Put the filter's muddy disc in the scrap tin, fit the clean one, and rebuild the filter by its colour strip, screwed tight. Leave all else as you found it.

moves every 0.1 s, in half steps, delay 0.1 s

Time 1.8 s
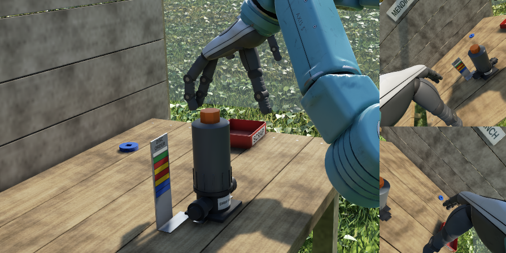C517 R537554554500600500412500548096t515488623i521606624m504606625e603524599 L517555451500600500588500452096t515512623i521394624m504394625e554555387

hold
R500492500e504482501 L500494500e504484491
R502478500e510452500 L502478500e512456481
R502462500e516430498 L502462498e517434474
R502458500e518428496 L502458500e517428476
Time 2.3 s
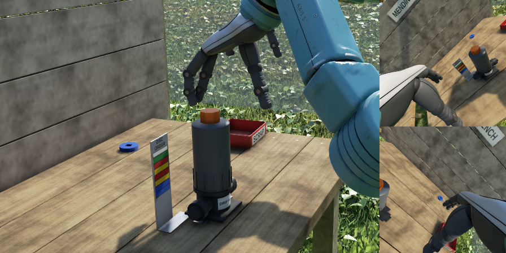C517 R537551554500600500412500548096t515488623i521606624m504606625e604519599 L517552451500600500588500452096t515512623i521394624m504394625e555551386

R500470500e513442495 L500470500e514438480
R496486501e508464498 L497486503e511460483
Re504486499 Le504482491
hold
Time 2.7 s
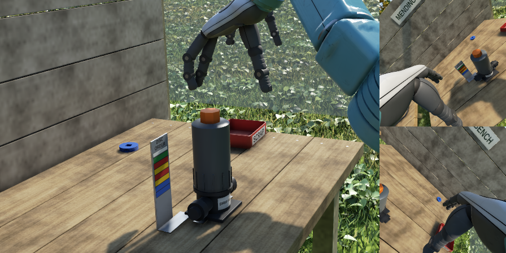C517 R537545554500600500412500548096t515488623i521606624m504606625e607507598 L517546451500600500588500452096t515512623i521394624m504394625e558538381

hold
hold
R500500500
B502500503
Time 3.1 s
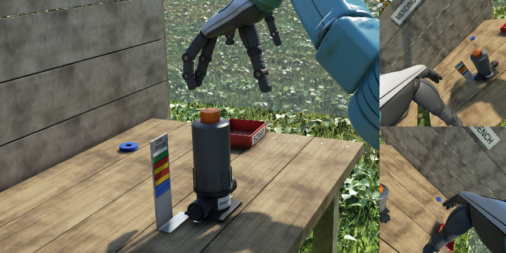C517 R537545554500600500412500548096t515488623i521606624m504606625e607507598 L517546451500600500588500452096t515512623i521394624m504394625e558537381

B509502513
B521504530
B533506546
L494504499 B541508558
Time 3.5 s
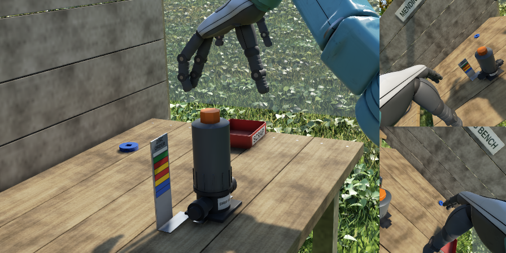C517 R528545549500600500409500542096t515488623i521606624m504606625e598507598 L514546445500600500590500457096t515512623i521394624m504394625e558537379

B545510564
B545510564
B541508559
B533506548
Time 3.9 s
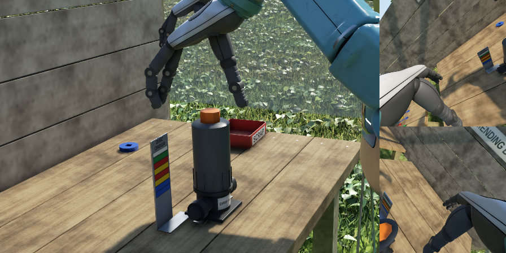C517 R498546531500600500403500524096t515488623i521606624m504606625e560507592 L504547426500600501597500475096t515512623i521394624m504394625e561538369

B522505533
B510502515
hold
R505498503
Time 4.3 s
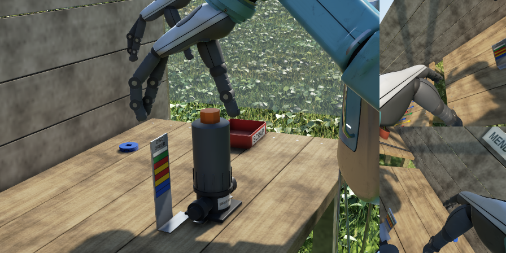C517 R487546521500600500401500516096t515488623i521606624m504606625e538507585 L501547417500600501599500483096t515512623i521394624m504394625e563538364

hold
hold
hold
hold
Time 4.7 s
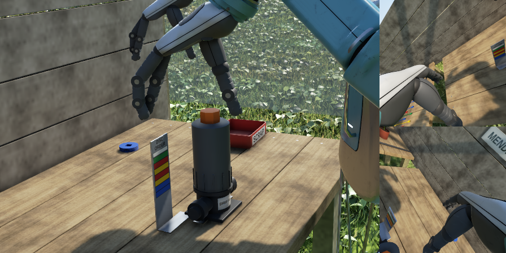C517 R487546522500600500401500516096t515488623i521606624m504606625e539507586 L502547417500600501599500483096t515512623i521394624m504394625e563537364

hold
R500502498
R501506494495502497500
R503514485486504493500
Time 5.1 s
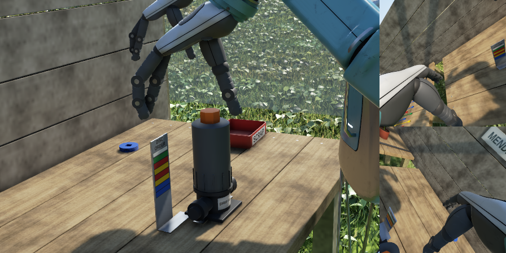C517 R487546521500600500401500516096t515488623i521606624m504606625e539507586 L502546418500600500599500483096t515512623i521394624m504394625e563537364

R507522476479506488500
R509530467472508486500e495522497
R511532457465512481500e498520500
R515536447457518475500e495532495
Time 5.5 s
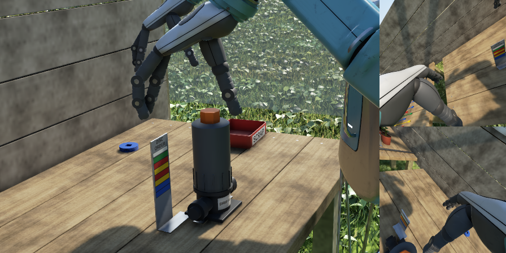C517 R489551515509598483403512520096t515488623i521606624m504606625e538511585 L502546418500600500599500483096t515512623i521394624m504394625e563537364

R519538438450522468500e495540495
R521538432444528459500e498546498
R523530427438534452500e500550498
R524520425432538446500e502554498
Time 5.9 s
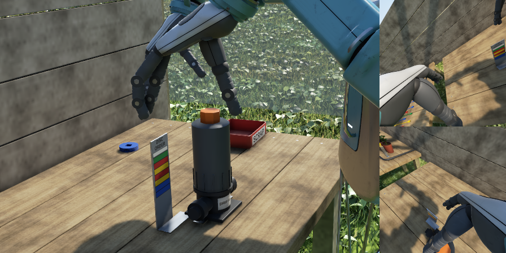C517 R494558500525580446415545526096t515488623i521606624m504606625e537518584 L502546418500600500599500483096t515512623i521394624m504394625e563537364

R523508427433540441500e504554499
R518494436436542436500e506548501
R514480446438540432500e507542503
R511466457441536431500e510534506
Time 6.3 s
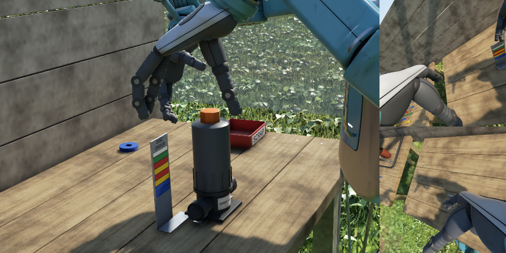C517 R499556484529532410451586515096t515488623i521606624m504606625e538529584 L502546418500600500599500483096t515512623i521394624m504394625e563537365

R505454468446532432500e510528508
R500444480449530436500e508520510
R493436489451528437500e509512514
R489430498453524437500e509506514
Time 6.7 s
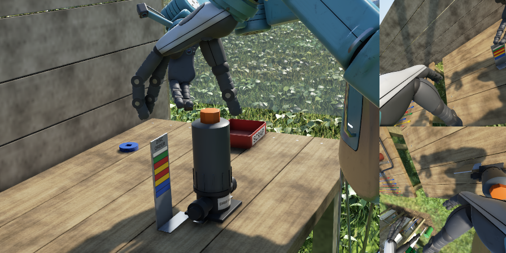C517 R498544478510484402498599484096t515488623i521606624m504606625e539535585 L502546418500600500599500483096t515512623i521394624m504394625e563537364

R483426508453522437500e510500516
R477428515455520436500e508498519
R468430524455520436500e508498519
R460434530456522434500e510498518
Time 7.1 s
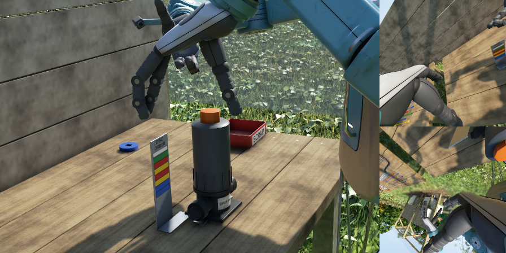C517 R493528480479455413535580451096t515488623i521606624m504606625e541535589 L502546418500600500599500483096t515512623i521394624m504394625e563537364

R453440537458522432500e510496518
R448450542459522429500e510496518
R443462548459522427500e510498518
R442474552459520425500e512496518
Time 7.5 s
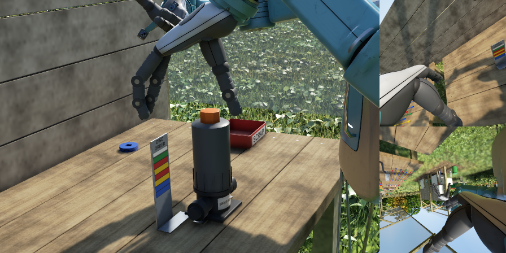C517 R481516489442452434555537425096t515488623i521606624m504606625e543534593 L502546418500600500599500483096t515512623i521394624m504394625e563538364

R443486556460520423500e512496518
R445498555462518422500e512496518
R449512555464516422500e512498518
R454522551466514422500e512496518
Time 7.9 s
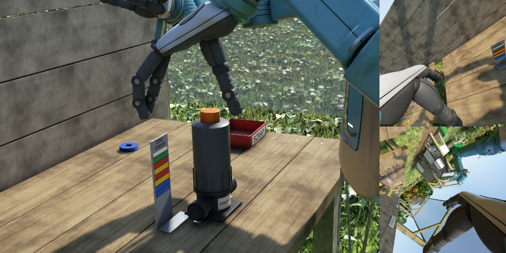C517 R468515501414478454550483415096t515488623i521606624m504606625e546532596 L502546418500600500599500483096t515512623i521394624m504394625e563537365

R462530550466514422500e512496518
R473536545466512422500e512496518
R482542539468508423500
R493544532468506423500
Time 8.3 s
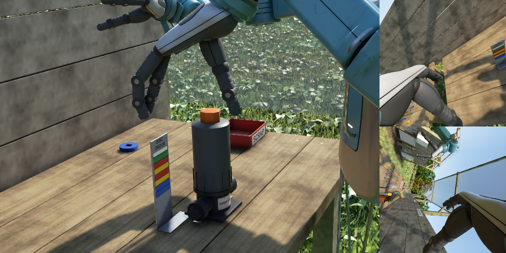C517 R461524512409520463520442421096t515488623i521606624m504606625e548531600 L502546418500600500599500483096t515512623i521394624m504394625e563537364

R502544528469504425500
R512546526470502429500e514494517
R518546527474502430500
R530550526478500431500
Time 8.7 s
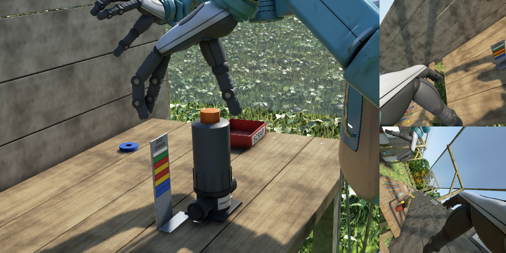C517 R463535517429555456482426436096t515488623i521606624m504606625e551530604 L502546418500600500599500483096t515512623i521394624m504394625e563537364

R542556533483498434500e527496527
R560572550496494435500e539496536
R577588571512492442500e553496543
R589598586525488455500e564500547
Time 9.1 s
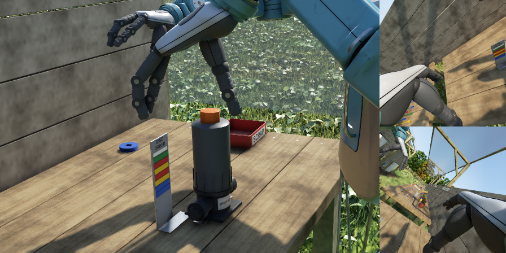C517 R474549526462578451449438440096t515488623i521606624m504606625e557530609 L502546418500600501599500483096t515512623i521394624m504394625e563537364

R591596594534486470500
R587588595538484479500
R582578592540482485500
R577568587538482487500
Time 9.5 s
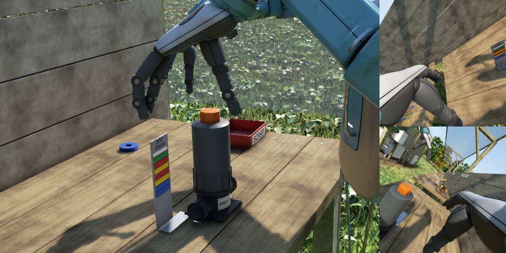C517 R494569546484594469446465423096t515488623i521606624m504606625e570530619 L502546418500600501599500483096t515512623i521394624m504394625e563537365

R571558580534484488500
R565548569528486489500
R556538559524486490500
R548530549521488491500
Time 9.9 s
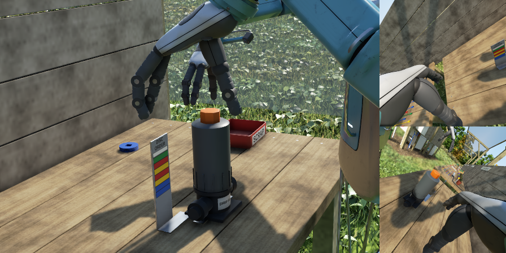C517 R509580563494599489453488412096t515488623i521606624m504606625e581528624 L502546418500600501599500483096t515512623i521394624m504394625e563537365

R539522538515492493500
R531514528511494493500
R518510518507496494500
R508504506
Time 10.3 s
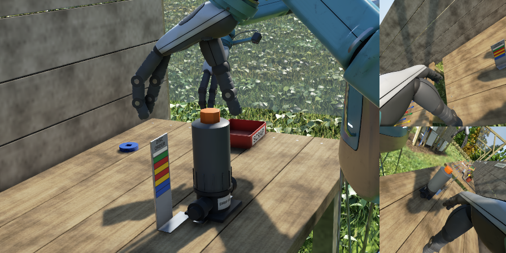C517 R517585570499600499458499409096t515488623i521606624m504606625e587527626 L502546418500600500599500483096t515512623i521394624m504394625e563537365

hold
R500500500
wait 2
Rt500503501i500497501m500497500 L502502518500520500500t500497501i500503501m500503500
Rt500508501i500492501m500491500 L504504538500544500500t500492501i500508501m500509500
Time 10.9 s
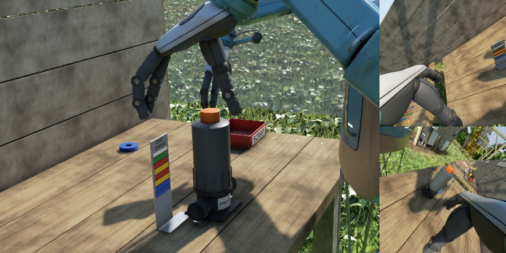C517 R517585571500600500458500409096t515488623i521606624m504606625e587527626 L502546418500600500599500483096t515512623i521394624m504394625e563537365

Rt500512501i500489501m500488500 L505506558500566500500t500489501i500511501m500512500
Rt500512500i500488500m500488500 L506506572500580500500t500489500i500512500m500512500e468500511
Rt500503500i500499500m500499500 L507506578500588500500t500489500i500511500m500512500e447516526
Rt500517501i500490501m500494500 L508508580502592500500t500488500i500511500m500512500e430534544
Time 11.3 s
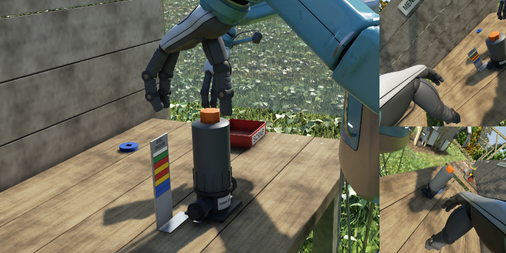C517 R517585571500600500458500409080t515499624i521594626m504595625e587527626 L503547428500600500583499444081t515501624i521406626m504405625e560537366

Rt500504500i500496500 L508508580502592500500t500492500i500505500m500507500e419540559
Rt500512500i500493500m500495500 L508510580500592500500t500489500i500506500m500502500
Rt501524497i500485499m500491499 L506510581500592500500t500499500i500501500m500502500
Rt500501500i500499500m500498500 L508510580500592500500t500499500m500501500e420512582
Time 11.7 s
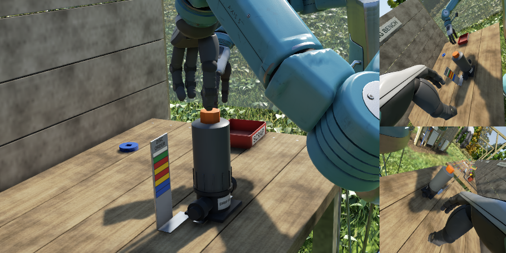C517 R517585571500600500458500409065t515509625i521587626m504590625e587527626 L505549445500600500530500405060t515490624i521415626m504415625e543544377

Rt500490500i500504500m500501500 L508510580500592500500t501485498i500510499m500507499e427492578
L508512580500592500500t500499500i500502500m500502500e431478577
Rm500502500 L508514580500592500500t500492500i500506500m500504500e434466579
L508514580500592500500t499506500i500497500m500500501e438452580
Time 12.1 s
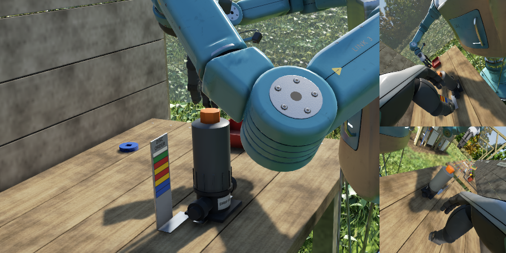C517 R517585571500600500458500409065t515508625i521587626m504588625e587527626 L506551462500600500464500407045t516481624i521422625m504420625e527544394

L508514580500590502500t500504500e444442587
L510514582502590500500e450436595
L510516582502592500500i500499500e459434608
L508518580500592500500t500501500e469432618
